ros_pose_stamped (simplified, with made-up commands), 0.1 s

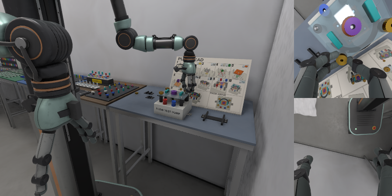R 182 -289 138, 0 0 -100, 0 100 0, 126, tips 0 -75 146, 12 74 147, -12 74 147. L 430 301 120, 0 0 -100, -52 85 0, 14, tips 0 16 145, 12 -16 146, -12 -15 146. Base. Camera 412 -512 374, -22 91 -35, 97 23 -2
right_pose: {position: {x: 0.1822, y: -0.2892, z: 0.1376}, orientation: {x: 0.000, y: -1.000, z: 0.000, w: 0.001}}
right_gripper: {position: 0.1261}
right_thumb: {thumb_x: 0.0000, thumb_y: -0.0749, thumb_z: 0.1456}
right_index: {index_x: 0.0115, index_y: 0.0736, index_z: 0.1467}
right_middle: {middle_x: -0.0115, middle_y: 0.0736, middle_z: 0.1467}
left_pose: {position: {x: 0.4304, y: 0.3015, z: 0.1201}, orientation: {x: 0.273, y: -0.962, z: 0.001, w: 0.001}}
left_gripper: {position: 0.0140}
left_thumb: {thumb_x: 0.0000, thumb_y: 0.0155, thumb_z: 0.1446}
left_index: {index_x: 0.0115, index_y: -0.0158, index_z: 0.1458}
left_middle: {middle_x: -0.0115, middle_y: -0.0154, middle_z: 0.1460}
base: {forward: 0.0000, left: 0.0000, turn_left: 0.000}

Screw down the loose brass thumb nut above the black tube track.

right_pose: {position: {x: 0.1822, y: -0.2896, z: 0.1374}, orientation: {x: 0.000, y: -1.000, z: 0.000, w: 0.001}}
left_pose: {position: {x: 0.4321, y: 0.3012, z: 0.1203}, orientation: {x: 0.036, y: -0.999, z: 0.001, w: 0.001}}
left_gripper: {position: 0.0126}
left_thumb: {thumb_x: 0.0000, thumb_y: 0.0165, thumb_z: 0.1446}
left_index: {index_x: 0.0115, index_y: -0.0168, index_z: 0.1458}
left_middle: {middle_x: -0.0115, middle_y: -0.0164, middle_z: 0.1460}
